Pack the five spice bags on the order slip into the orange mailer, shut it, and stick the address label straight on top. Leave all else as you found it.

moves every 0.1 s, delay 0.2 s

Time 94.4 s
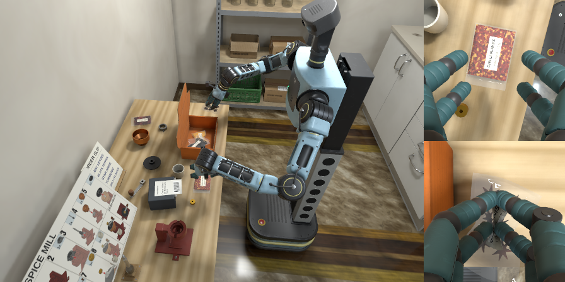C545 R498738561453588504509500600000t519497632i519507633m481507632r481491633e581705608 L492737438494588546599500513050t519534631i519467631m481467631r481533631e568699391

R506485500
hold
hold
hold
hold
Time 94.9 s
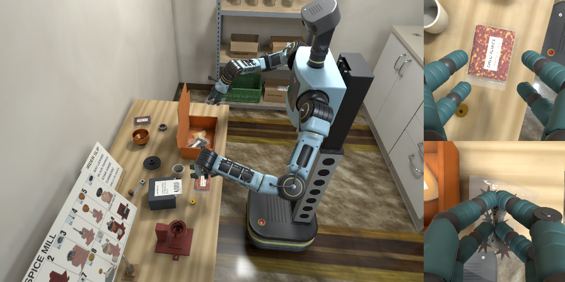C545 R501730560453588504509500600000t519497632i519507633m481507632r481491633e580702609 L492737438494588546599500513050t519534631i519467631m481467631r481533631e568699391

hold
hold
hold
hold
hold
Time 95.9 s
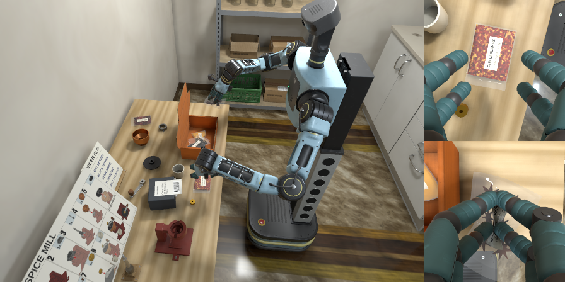C545 R501730560453588504509500600000t519497632i519507633m481507632r481491633e580702609 L492737438494589546599500513050t519534631i519467631m481467631r481533631e568699391

hold
hold
hold
hold
hold
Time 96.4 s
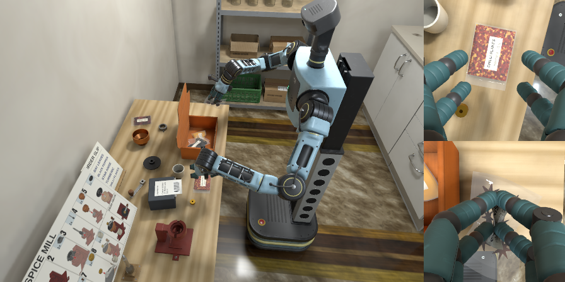C545 R501730560453588504509500600000t519497632i519507633m481507632r481491633e580702609 L492737438494589546599500513050t519534631i519467631m481467631r481533631e568699391

hold
hold
hold
hold
hold
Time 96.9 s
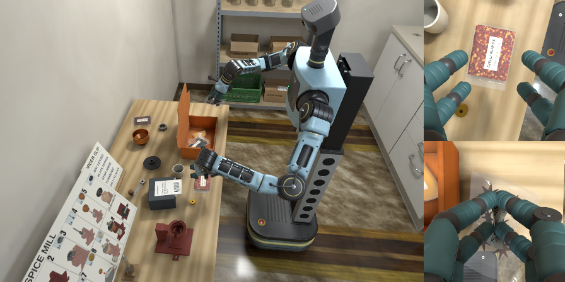C545 R501730560453588504509500600000t519497632i519507633m481507632r481492632e580702609 L492737438494589546599500513050t519534631i519467631m481467631r481533631e568699391

hold
hold
hold
hold
hold
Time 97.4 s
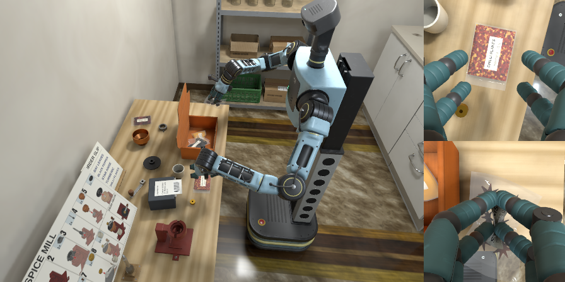C545 R501730560453588504509500600000t519497632i519507633m481507632r481492632e580702609 L492737438494589546599500513050t519534631i519467631m481467631r481533631e568699391

hold
hold
hold
hold
hold
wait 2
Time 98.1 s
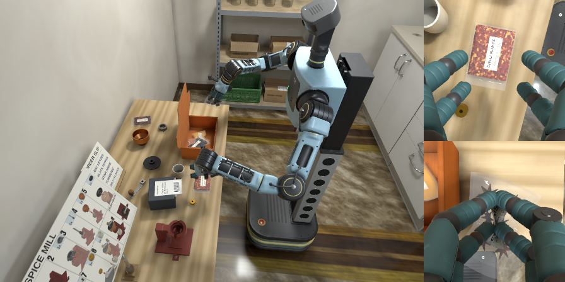C545 R501730560453588504509500600000t519497632i519507633m481507632r481492632e580702609 L492737438494589546599500513050t519534631i519467631m481467631r481533631e568699391

hold
hold
R498499494500499500500
R494499487500497501500
R488499476500495501500
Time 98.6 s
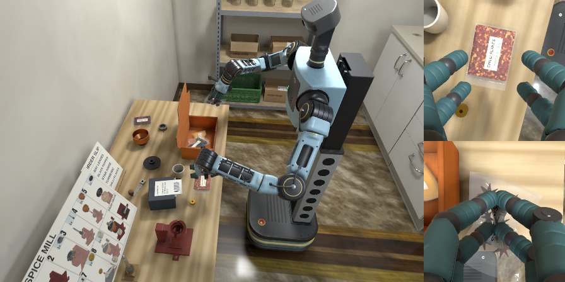C545 R501730560453588504509500600000t519497632i519507633m481507632r481492632e580702609 L492737438494589546599500513050t519534631i519467631m481467631r481533631e568699391

R483499466500493502500
R478499456500491502500
R473499448500489502500e465506466
R471499443500487502500e463503463
R470499442499487503500e465500462
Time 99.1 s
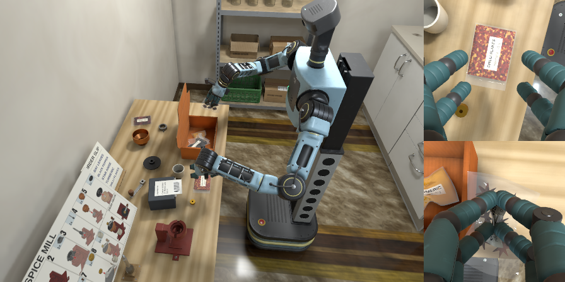C545 R496730550452587501502500600000t519497632i519507633m481507632r481492632e573705602 L492737438494589546599500513050t519534631i519467631m481467631r481533631e568699391

R473501446499488503500
R476505452499489503500
R482517464499492502500
R488529476499494502500
R495541488
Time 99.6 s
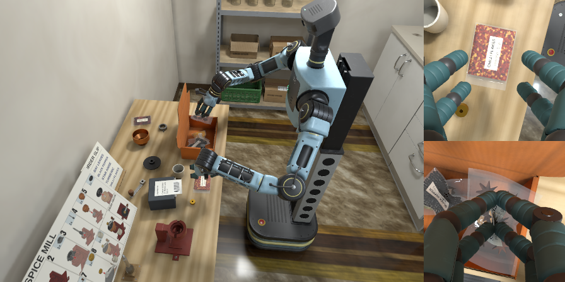C545 R484731528450586493485500599000t519497632i519507633m481507632r481493632e560706587 L492738438494589546599500513050t519534631i519467631m481467631r481533631e568699390

R499547495
R501545499e509510498
R502538501
R502530502500500500500
R502523502
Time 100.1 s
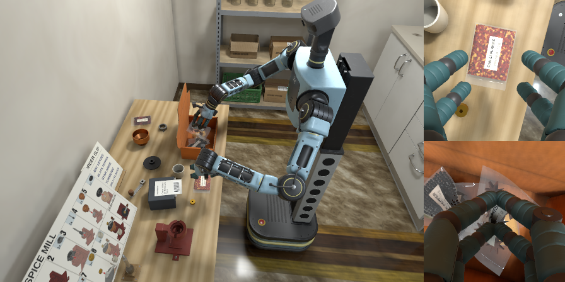C545 R481745521449586490480500598000t519497632i519507633m481505631r481494631e561710582 L492738438494589546599500513050t519534631i519467631m481467631r481533631e568699390

R501514501
hold
hold
hold
hold
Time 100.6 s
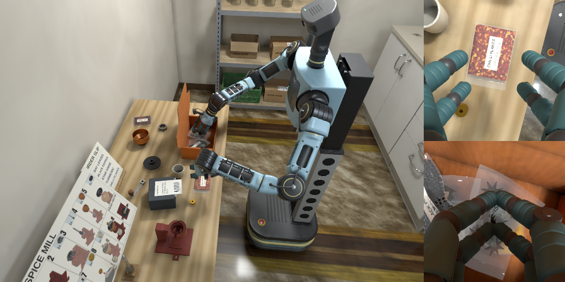C545 R481755521449586490480500598000t519497632i519507633m481505631r481494631e562711581 L492738438494588546599500513050t519534631i519467631m481467631r481533631e568699390

hold
hold
hold
hold
hold
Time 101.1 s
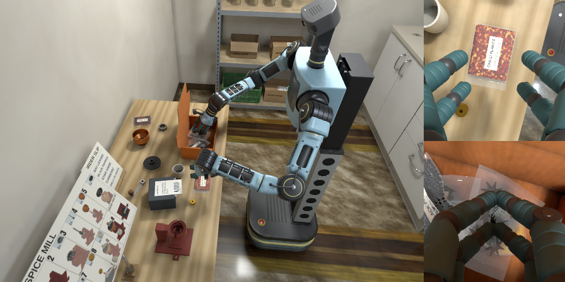C545 R481755521449586490480500598000t519497632i519507633m481505631r481494631e563712581 L492738438494588546599500513050t519534631i519467631m481467631r481533631e568699390

hold
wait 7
L500507504
L499515508
R501500501 L497528514
L495538519
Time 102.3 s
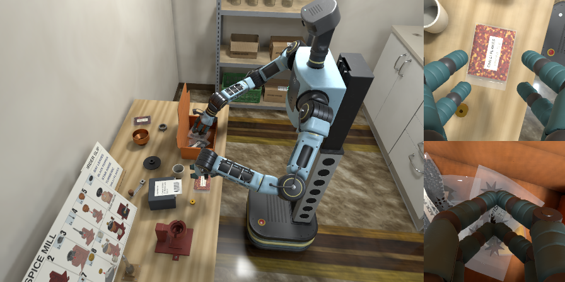C545 R481755521449586490480500598000t519497632i519507633m481505631r481494631e563711581 L492738438494588546599500513050t519534631i519467631m481467631r481533631e568699391

L495544522
L495544521
L497536517
L499527512
L500515507
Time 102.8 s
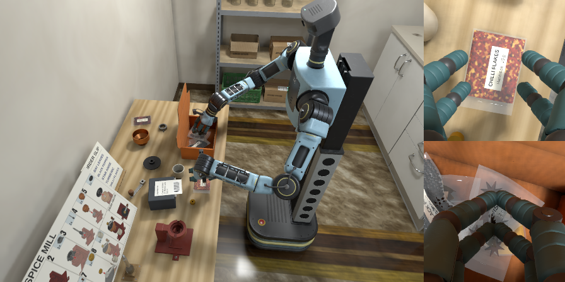C545 R481755521449586490480500598000t519497632i519507633m481505631r481494631e563712581 L489753445494588546599500513050t519534631i519467631m481467631r481533631e566705397

L501507504
L501502502
hold
Lr500501500
hold
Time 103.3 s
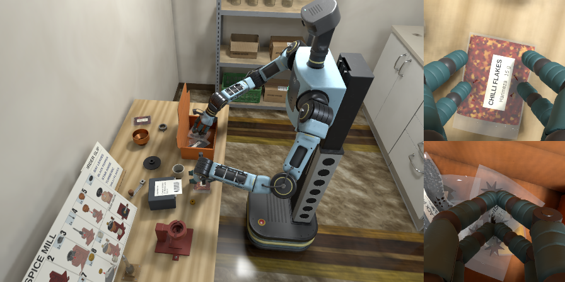C545 R481755521449586490480500598000t519497632i519507633m481505631r481494631e563712581 L489760448494588546599500513050t519534631i519467631m481467631r481533631e565707400

hold
hold
L501499501m500499501
hold
Lr500501501
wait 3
R501499501 Lt500497500i500502500m500503499r500498500
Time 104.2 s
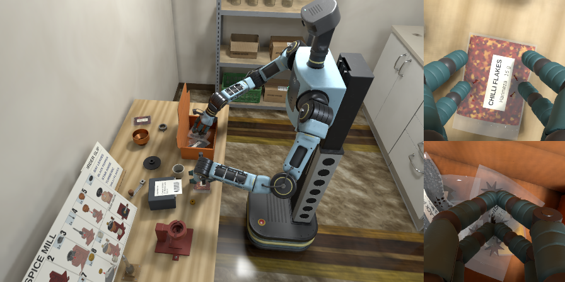C545 R481755521449586490480500598000t519497632i519507633m481505631r481494631e563712581 L489760448494588546599500513050t519534631i519467631m481466632r481534632e565707400

Rt500506496i500486493m500491495r500509495 Lt500495500i500505500m500506499r500495499
R501498501t500490499i500504497m500507499r500493499 Lt500495500
R501496501t500477500i500520498m500522500r500478500 Lt500495500i500505500m500505500r500495500
R501490501t500475499i500523499m500525500r500475500 Lt500495500i500505500m500505500r500495500
R502482501i500521500 Lt500495500i500505500m500505500r500495500
R507470502t500491499 Lt500495500i500505500m500505500r500495500
R512459503500499500500 Lt500495500i500505500m500505500r500495500
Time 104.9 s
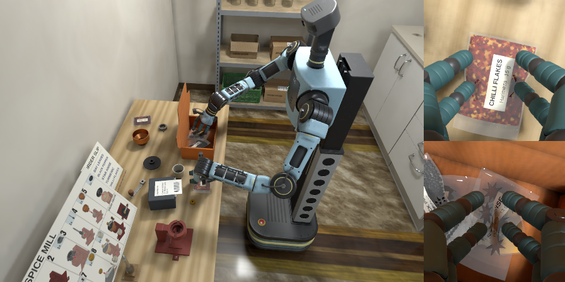C545 R481754521449586490480500598025t519478632i519520631m481520632r481479631e562711582 L489760448494588546599500513038t519527631i519472631m481471631r481529631e565707400

R518448508501495500500e497488518 Lt500495500i500505500m500505500r500495500
R521441512501490501500e498484525 Lt500494500i500505500m500505500r500495500
R521442518502484501500e499480530 Lt500495500i500505500m500505500r500495500
R519447521502480501500 Lt500495500i500505500m500505500r500494500
R515452523502477501500 L501499501t500494500i500505500m500505500r500494500
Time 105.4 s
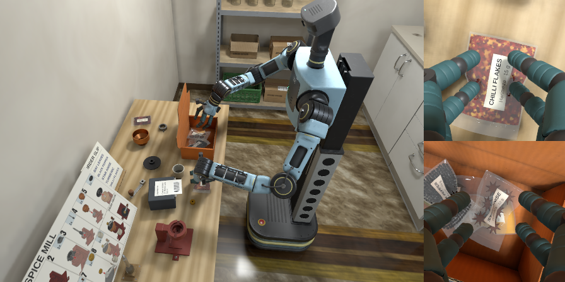C545 R485737523449585488476499597046t519469631i519531631m481531631r481469631e562708587 L489760448494588546599500513023t519519631i519479631m481477631r481524631e565707400

R513456523502476501500 Lt500494500i500505500m500506500r500494500
R509459523502475501500 L501499501t500494500i500505500m500506500r500494500
R505462523503475501500 Lt500494499i500505500m500506499r500493499
R500466524503475501500 Lt500494500i500505500m500507499r500493499
R495470525503475501500 Lt500495500i500505500m500507499r500493499
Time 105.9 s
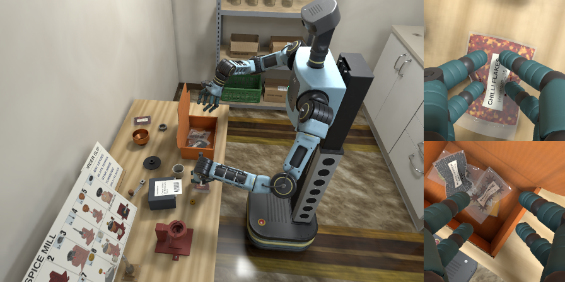C545 R491718532453585475448496585046t519469631i519531631m481531631r481468631e563700599 L489760448494588546599500513008t519511631i519486631m481481632r481519632e565707400

R489474526502476501500 Lt500496500i500505500r500493499
R485478526502476501500 Lt500495500i500505500m500506499r500493499
R480481527502476501500 Lt500495500i500505500m500507499r500493499
R476485528502475502500 Li500506499r500493499
R471489528502475502500 Li500508499m500507499r500493499
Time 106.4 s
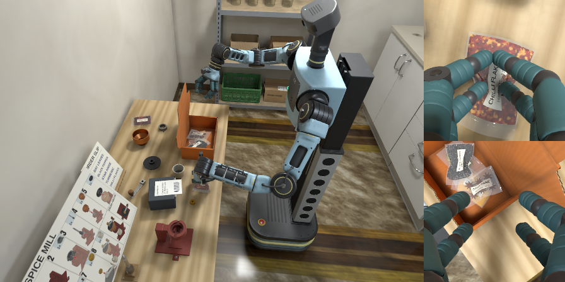C545 R489706541463586464422492562046t519469631i519531631m481531631r481468631e563692605 L489759449494589546599500513000t519505632i519491632m481485632r481513632e565707400

R468492528502476502500 L501499500i500509498m500507499r500493499
R467494527502477502500 L501493500m500507499r500492499
R469496525502479502500 L501486500i500508498m500508499r500492499
R475497520502483502500 L501474498m500508499r500492499
R482498514502488501500 L502463496m500508498r500492498
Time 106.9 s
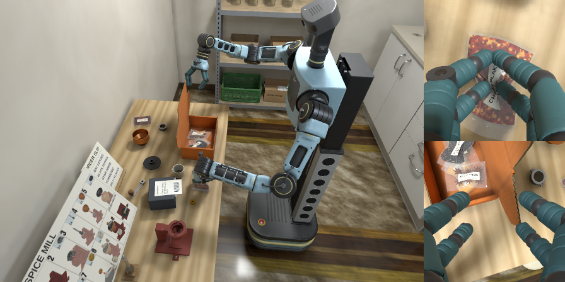C545 R477701553475586455406490532046t519469631i519531631m481531631r481468631e556686602 L489759449494589546599500513000t519504633i519492633m481489632r481509632e565707400

R490499508 L502453490t500494497i500509496m500506497r500493497
R496499504 L503448486t500491496i500514494m500511495r500488494
R499499501501499501500 L503449484t500488494i500519491m500516492r500483491
L503454485t500487494i500520490m500518492r500481491
L503464488
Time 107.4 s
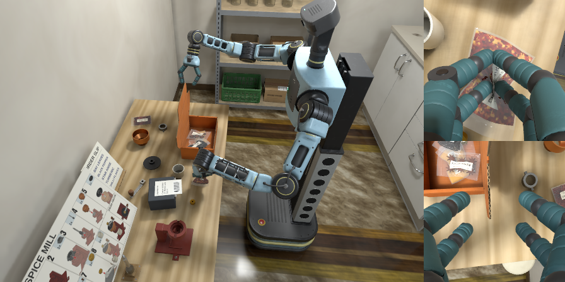C545 R469701558482587453402489516046t519469631i519531631m481531631r481468631e550680597 L489745446493589546599501513000t519504633i519493634m481491633r481508633e565703396

L502474492t500487494m500517492
L502484495
hold
Lr500481490
Lm500517492
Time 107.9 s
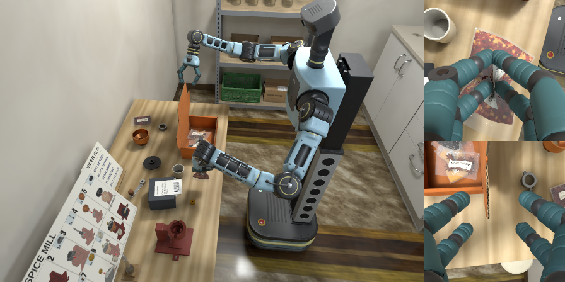C545 R469701558482587454402488515046t519469631i519531631m481531631r481468631e550680597 L490731441494589546599500513000t519504633i519493634m481491632r481508633e564698392

hold
hold
hold
hold
hold
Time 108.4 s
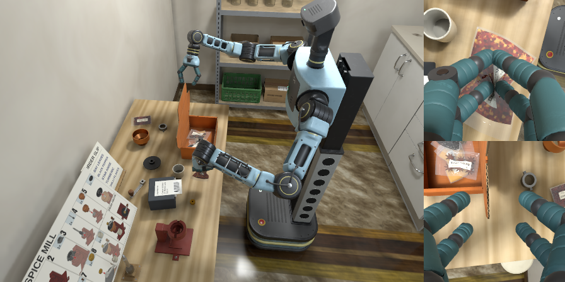C545 R469701558482587454402488515046t519469631i519531631m481531631r481468631e550680597 L490730441494589546599500513000t519504633i519493634m481492632r481508634e564698392

hold
hold
hold
hold
hold
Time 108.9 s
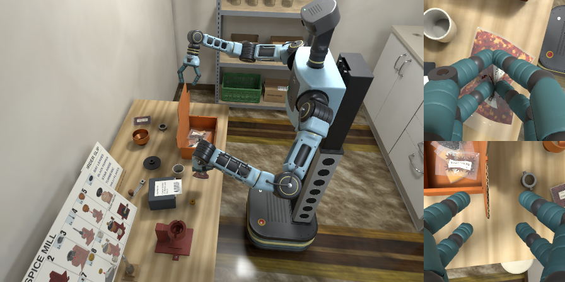C545 R469701558482587454402488515046t519469631i519531631m481531631r481468631e550680597 L490730441494589546599500513000t519504633i519493634m481492632r481508634e564698392

hold
hold
hold
hold
hold
hold
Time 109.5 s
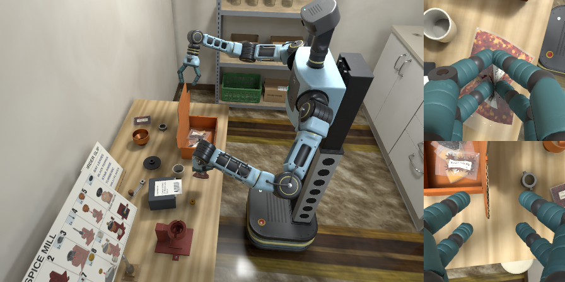C545 R469701558482587454402488515046t519469631i519531631m481531631r481468631e550680597 L490730441494588546599500513000t519504633i519493634m481492632r481508634e564698392

hold
hold
hold
hold
hold
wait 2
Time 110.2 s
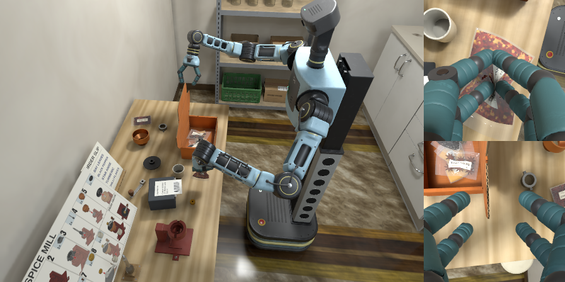C545 R469701558482587454402488515046t519469631i519531631m481531631r481468631e550680597 L490730441494589546599500513000t519504633i519493634m481492632r481509634e564698392

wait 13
L501499508
L500499516
L499499530501501500500
L498500541
L498499554502501500500
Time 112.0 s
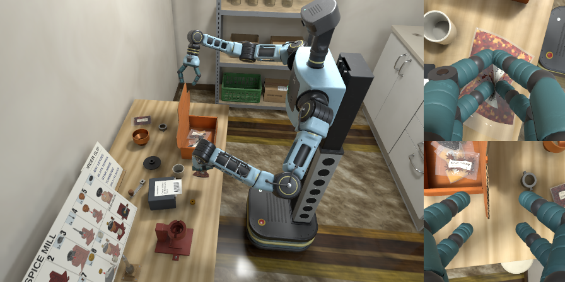C545 R469701558482587454402488515046t519469631i519531631m481531631r481468631e550680597 L490730443494588546599500513000t519504633i519493634m481492632r481509634e564698393

L497499562502501501500
L497499567503502501500
L497498569
L497498569503502500500
L497498570
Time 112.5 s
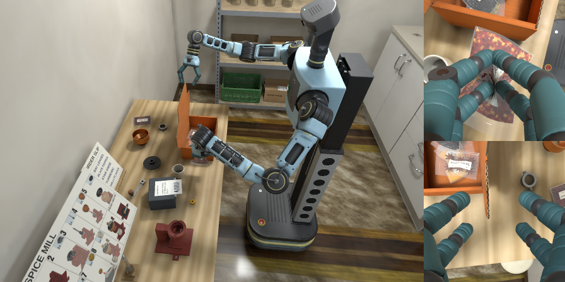C545 R469701558482587454402488515046t519469631i519531631m481531631r481468631e550680597 L488730464495588548599500511000t519504633i519493634m481492632r481509634e556703402

L497499569503501501500
L497499569503501501500
L497499569503502501500
L497499568
L497499566502501501500
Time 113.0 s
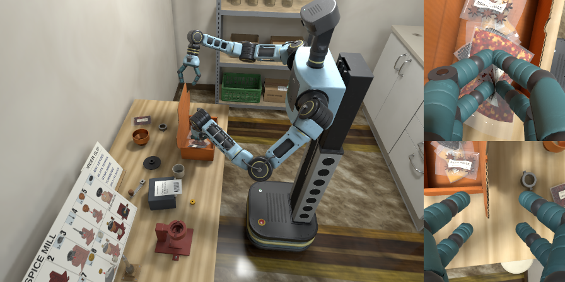C545 R469701558482587454402488515046t519469631i519531631m481531631r481468631e550680597 L486730492496586551600499509000t519504633i519493634m481492632r481509634e546706419

L497501562502501501500
L498509552502501501500
L499520539502501501500
L500533523
L500542511
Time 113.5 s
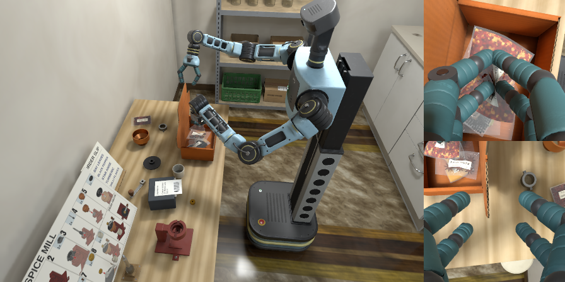C545 R469701559482587454402488515046t519469631i519531631m481531631r481468631e550680597 L484731519497585553600499507000t519504633i519493634m481492632r481509634e540704438

L501543503
L501538499
L501530498
L501522498
L501514498
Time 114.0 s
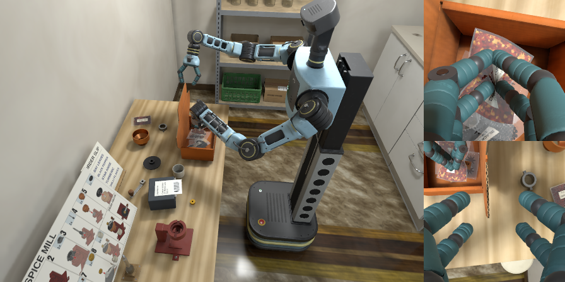C545 R469701558482587454402488515046t519469631i519531631m481531631r481468631e550680597 L484745525497584554600500506000t519504633i519493634m481492632r481509634e542707444

L501507499
hold
L501500499
hold
hold
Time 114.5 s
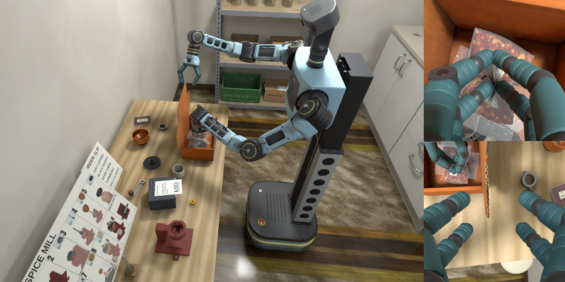C545 R469701558482587453402488515046t519469631i519531631m481531631r481468631e550680597 L484752525497584554600500506000t519504633i519493634m481492632r481509634e544708444

hold
hold
L501499498
L501499497
hold
